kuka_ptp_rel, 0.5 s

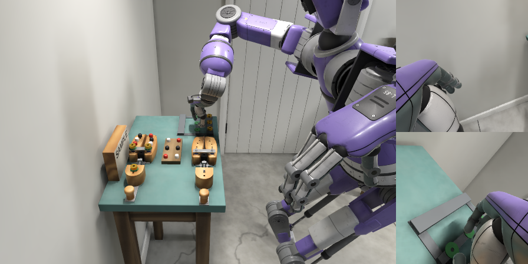R joints 135 38 -130 122 -115 91 -26, 448 -222 42, -1 0 -100, 38 -93 0, 20, tips 16 22 107, 17 71 108, 6 44 74, -10 40 66. L joints 130 119 -53 128 102 -93 21, 269 441 332, 0 0 -100, -98 -18 0, 96, tips 15 12 123, 21 -106 124, 4 -106 125, -13 -107 122. Torso joints 367. Base. Camera 438 709 573, 1 -85 -52, -100 -1 0

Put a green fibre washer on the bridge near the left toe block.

R: PTP_REL {A1 -4.01, A2 0.85, A3 1.69, A4 -1.13, A5 -3.24, A6 0.79, A7 -0.40}
R: GRIP(19.4)
R: SET_thumb({thumb_x 1.1, thumb_y 2.7, thumb_z 0.9})
R: SET_index({index_x 0.3, index_y 1.8, index_z 0.9})
R: SET_middle({middle_x 0.0, middle_y 0.0, middle_z 0.6})
R: SET_ring({ring_x 0.0, ring_y 0.0, ring_z 0.9})
L: PTP_REL {A1 0.09, A2 -0.11, A3 0.25, A4 -0.06, A5 0.10, A6 -0.25, A7 0.06}
SET_torso({t1 -1.0})
